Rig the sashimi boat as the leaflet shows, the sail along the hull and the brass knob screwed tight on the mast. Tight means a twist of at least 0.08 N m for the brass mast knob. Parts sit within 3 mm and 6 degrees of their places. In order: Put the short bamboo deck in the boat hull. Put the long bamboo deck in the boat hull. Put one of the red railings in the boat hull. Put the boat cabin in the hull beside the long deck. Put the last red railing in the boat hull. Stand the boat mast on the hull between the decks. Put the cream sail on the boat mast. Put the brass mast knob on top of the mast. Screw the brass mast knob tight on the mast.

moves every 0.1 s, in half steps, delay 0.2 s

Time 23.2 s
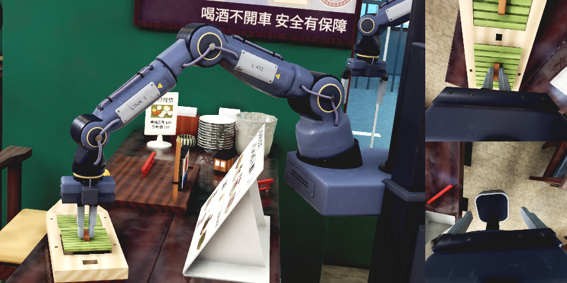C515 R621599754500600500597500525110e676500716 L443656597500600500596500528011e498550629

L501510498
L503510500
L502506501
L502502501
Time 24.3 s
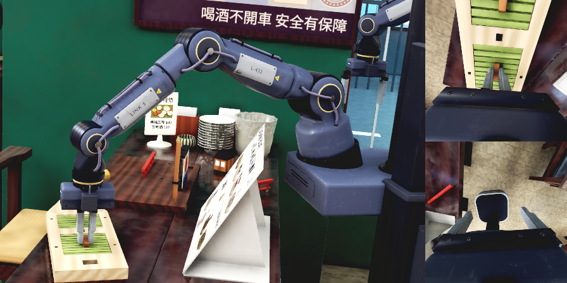C515 R621599754500600500597500525110e676500716 L443659597500600500596500527012e497552629

hold
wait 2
L502478501
L502460507502502501513
L506454531
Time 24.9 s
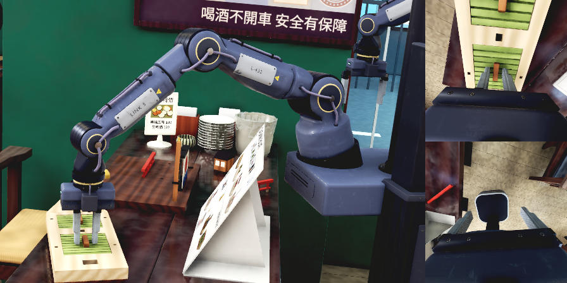C515 R621599754500600500597500525110e676500716 L444659597500600500596500528027e498552629

L510464560500504500500
L512472588500506500500
L515478604500506500500
L517484611501506498500
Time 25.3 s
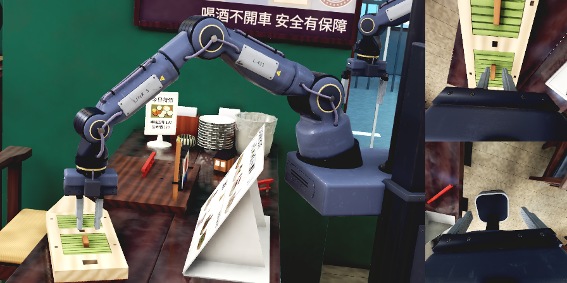C515 R621599753500600500597500525110e676500716 L444651606499600500597501525038e500542635

L516488612501508498500
L515490609500508500500
L515490609500506500500
L516492612500506500500
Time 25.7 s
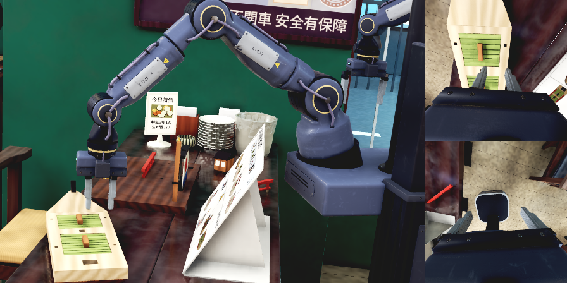C515 R621599754500600500597500525110e676500716 L447648629500600500598500520040e501533646

L516494615500508500500
L517494613500508500500
L519496612501506498500
L517496613501506498500
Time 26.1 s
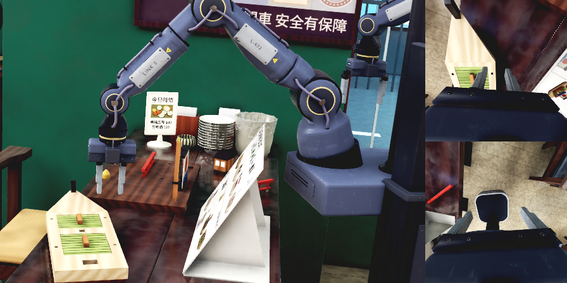C515 R621599754500600500597500525110e676500716 L450647652499600500599501515040e502529657

L515496609500508500500
L516496612500508500500
L517496613500508500500
L515496609502506501500
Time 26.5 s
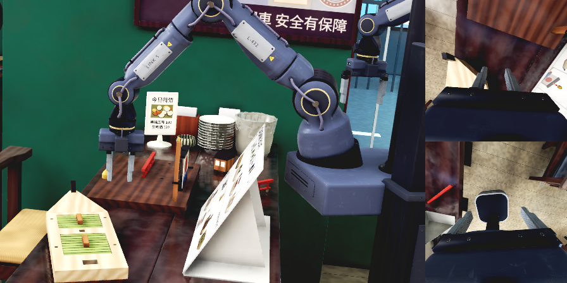C515 R621599754500600500597500525110e676500716 L453647673500600500599500511040e503528665

L515498609502506501500
L517498611500508500500
L517498611500508500500
L516498615500508500500
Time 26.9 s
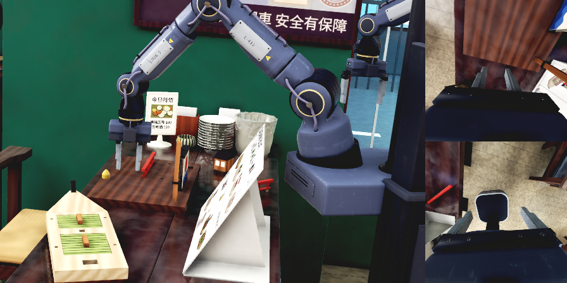C515 R621599754500600500597500525110e676500716 L456646699500600500600500506040e504529679

L516500612500506500500
L517500613502506501500
L517502611502508501500
L517502608500508500500
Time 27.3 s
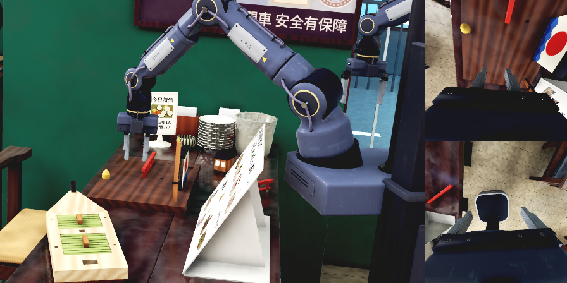C515 R621599754500600500597500525110e676500716 L458647720500600500600500501040e505533689

L516504612500508500500
L517508611502506501500
L517512608502506501500
L514518592502506501500
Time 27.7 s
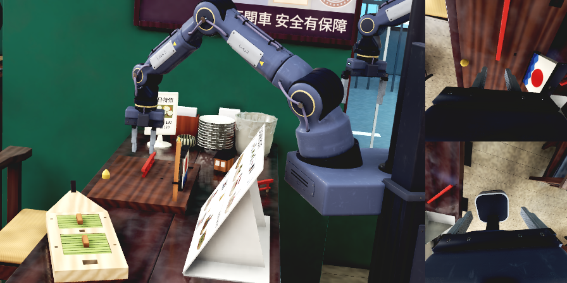C515 R621599754500600500597500525110e676500715 L461648744500600499600500496040e506540701

L512522576501506498500
L507524548
L504520524502502501500
L502516507
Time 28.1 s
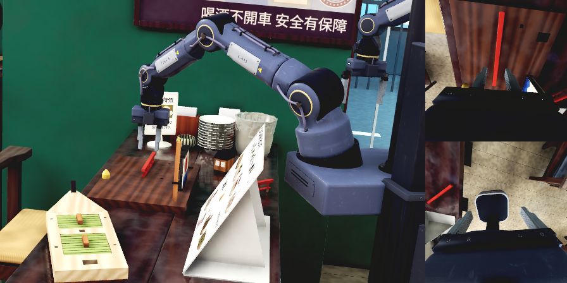C515 R621599754500600500597500525110e676500715 L464652765501600500600499491040e508555714

L502510501
hold
hold
L503498497
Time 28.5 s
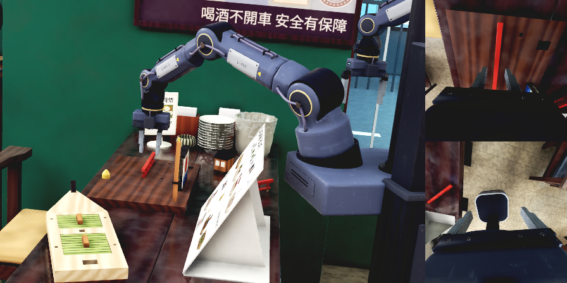C515 R621599754500600500597500525110e676500715 L464655767500600500600500490040e509557715

hold
L501500498
L503510500
L504524498
L504536498500498500500
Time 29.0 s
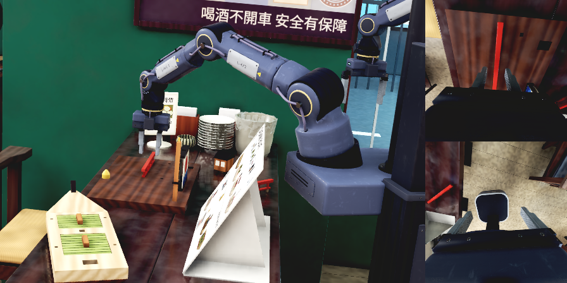C515 R621599754500600500597500525110e676500715 L464657767500600500600500490040e508558715

L501540498
L501534498
L501524498500500500460
L503514497
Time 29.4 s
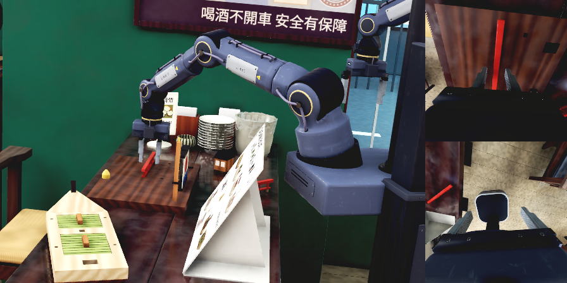C515 R621599754500600500597500525110e676500715 L464665767500600500600500491040e508564716

L503508497
L501502498
hold
hold
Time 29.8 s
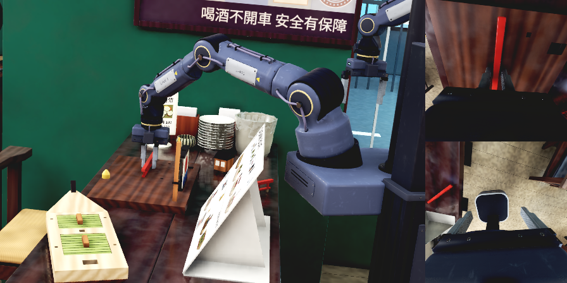C515 R621599754500600500597500525110e676500715 L464667767500600500600500491012e508566717

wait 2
L501480498
L502460494
L502448476
L501454452500498500500
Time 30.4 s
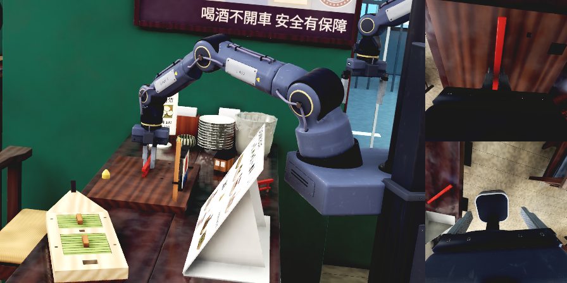C515 R621599754500600500597500525110e676500715 L464665767500600500600500491011e508562716

L499460423500494500500
L495466400500494500500
L492472391500494500500
L489476389498492499500
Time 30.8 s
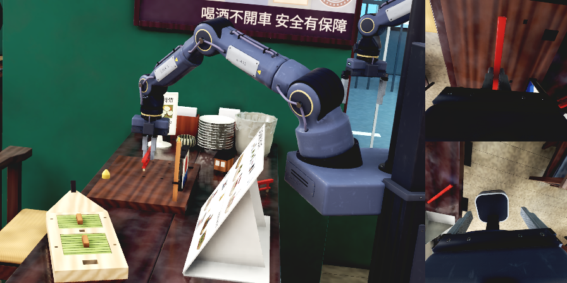C515 R621599754500600500597500525110e676500715 L464657758500600500600500493011e507552710

L487480388498492499500
L486482386500492500500
L483482387500492500500
L480482390500494500500
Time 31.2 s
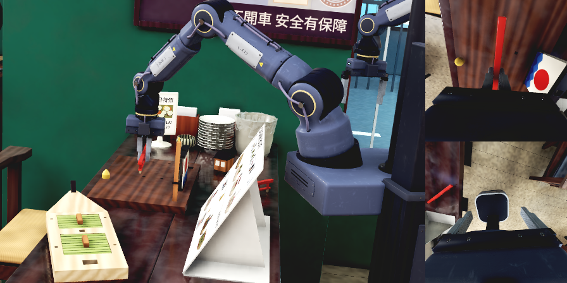C515 R621599754500600500597500525110e676500715 L462652735500600500600500498011e505539697

L480482390500494500500
L480484387498492499500
L477484390498492499500
L474486387500492500500
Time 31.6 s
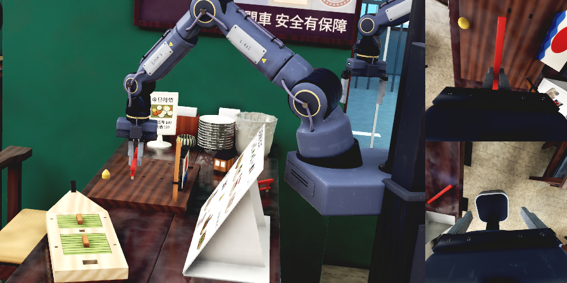C515 R621599754500600500597500525110e676500716 L457649709500600501600500504011e503531681

L475486390500492500500
L475486390499494502500
L471486388499494502500
L472488390500492500500
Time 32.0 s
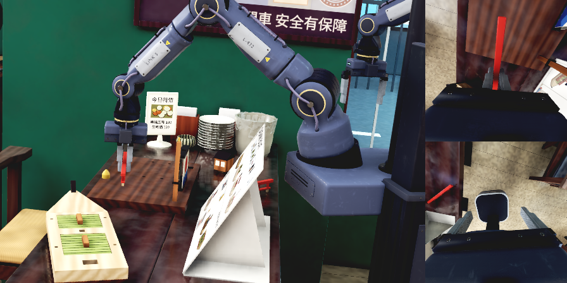C515 R621599754500600500597500525110e676500716 L452647688500600500600500509011e502530672

L469488391500492500500
L469490393500492500500
L468490392500492500500
L466490391499492502500
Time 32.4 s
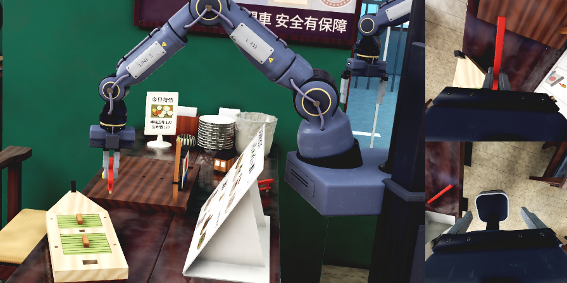C515 R621599754500600500597500525110e676500716 L446644665500600500599500514011e501530661

L465492392499494502500
L462492393499494502500
L461494394500492500500
L459496393502492501500
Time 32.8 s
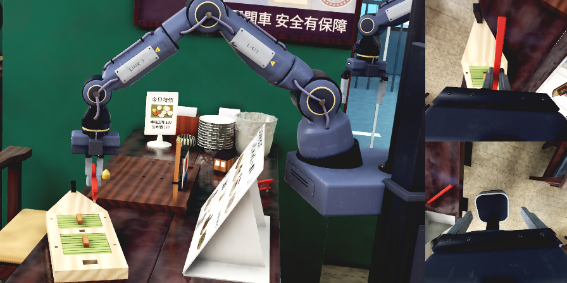C515 R621599754500600500597500525110e676500716 L438643643500600500598500519011e499535652

L456504393502492501500
L456510403499494502500
L466522425499494502500
L475532448
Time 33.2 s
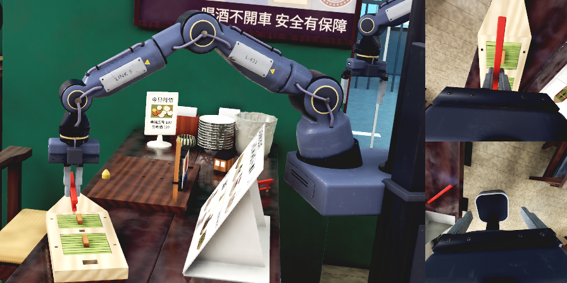C515 R621599754500600500597500525110e676500716 L429642621500600501597500525011e495546641

L488534474
L496528492
L500518500
L502512501
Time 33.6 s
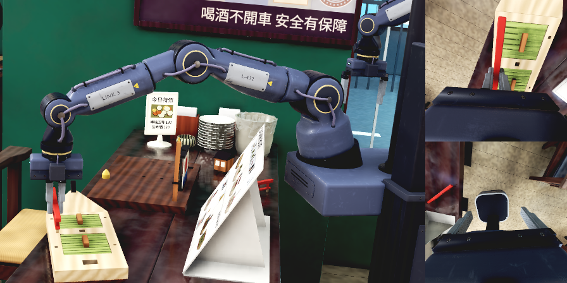C515 R621599754500600500597500525110e676500716 L424649609500600500596500527011e492561635

L503504500
L503500500
hold
hold
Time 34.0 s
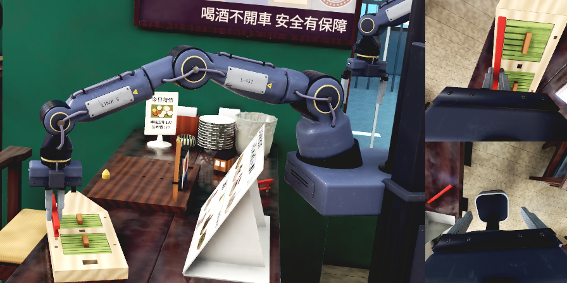C515 R621599754500600500597500525110e676500716 L424652609500600500596500527011e492563635

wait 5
L503500500
L503504500
L501508498501500498500
L500510500
L503510500
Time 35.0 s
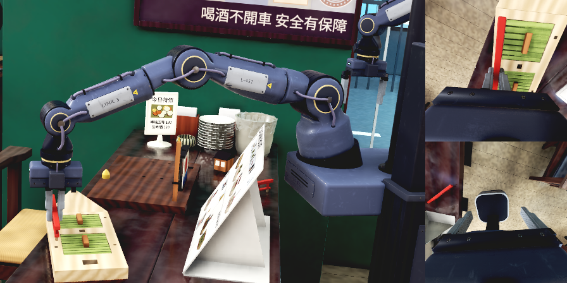C515 R621599754500600500597500525110e676500716 L424652609500600500596500527011e492564635

L502508501
L503508500
L503510500
L503510500
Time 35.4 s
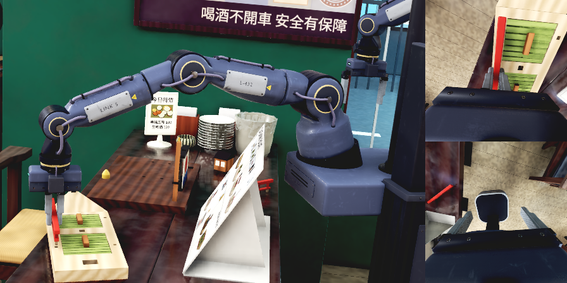C515 R621599754500600500597500525110e676500716 L424655609500600501596500527011e491567635

L501508498
L501508498
L503508500
L503506500
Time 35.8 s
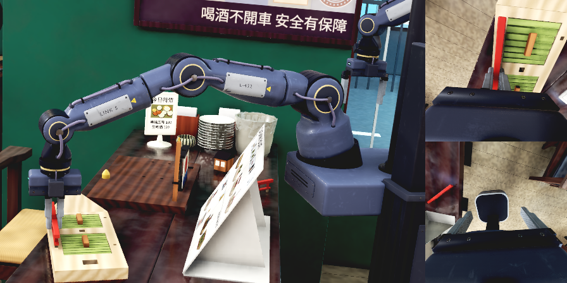C515 R621599754500600500597500525110e676500716 L424657609500600501596500527011e491568635

hold
L501500498500500500516
hold
hold
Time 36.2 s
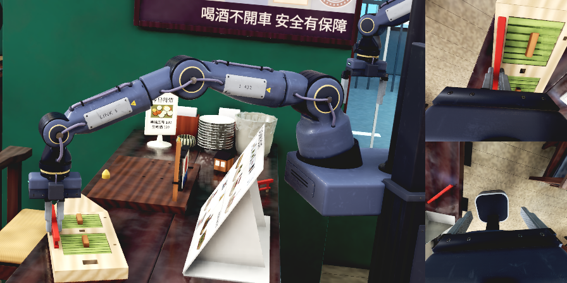C515 R621599754500600500597500525110e676500716 L424659609500600500596500527011e491569635

hold
hold
hold
hold
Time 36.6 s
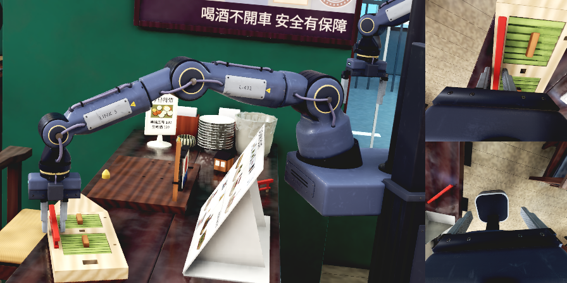C515 R621599754500600500597500525110e676500716 L424659609500600501596499527027e491570635

hold
L503476500
L503452503
L505438509
L511442525500502500540
L519444549500506500540
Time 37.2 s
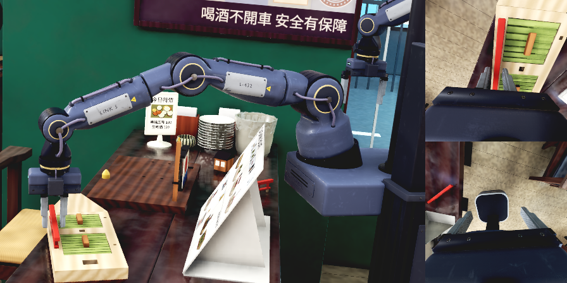C515 R621599754500600500597500525110e676500716 L424653609500600500596500527027e492563635

L528444576500510500540
L537450593500512500540
L541458597500512500528
L544464600500512500500
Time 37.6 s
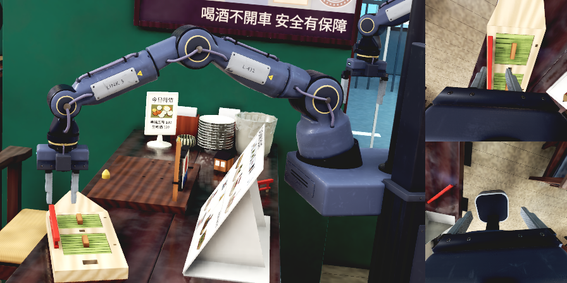C515 R621599754500600500597500525110e676500716 L428642621500600500597500522057e495545643

L546468601500512500500
L547474602501512498500
L549476604501512498500
L550478602500512500500
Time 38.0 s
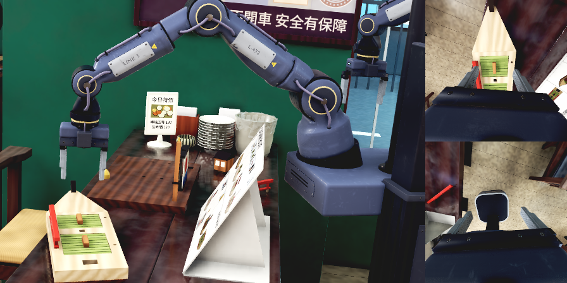C515 R621599754500600500597500525110e676500716 L436635642499600500599501514078e502531652

L552478603500512500500
L552482600501512498500
L552484600501512498500
L553488602500512500500
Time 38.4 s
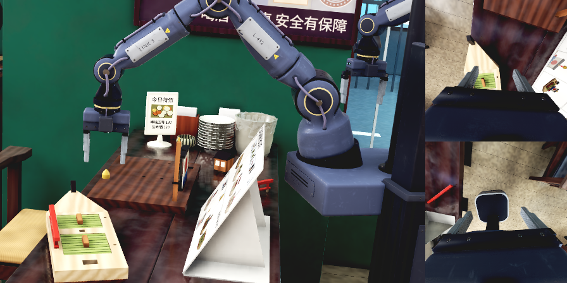C515 R621599754500600500597500525110e676500716 L446631664500600500600500505078e508522660

L554490600500512500500
L554490600500512500500
L556492599500512500500
L556494599500512500500
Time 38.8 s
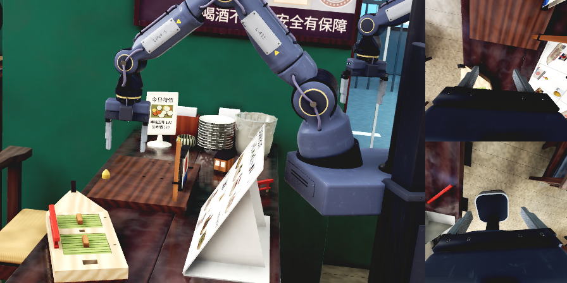C515 R621599754500600500597500525110e676500716 L457629686500600500600500496078e513517667

L559496601501514498500
L558498598501514498500
L557498597500512500500
L558500598502512501500
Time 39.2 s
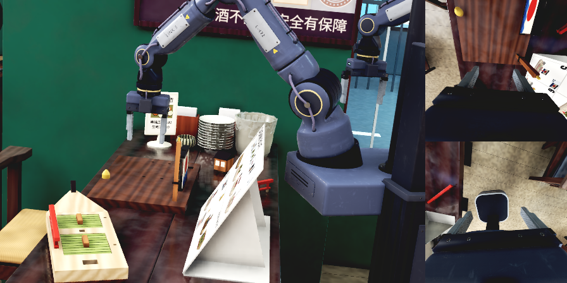C515 R621599754500600500597500525110e676500716 L467628704500600500599500488078e515516672

L561502598502512501500
L561504595500512500500
L561506598500512500500
L563508597501512498500
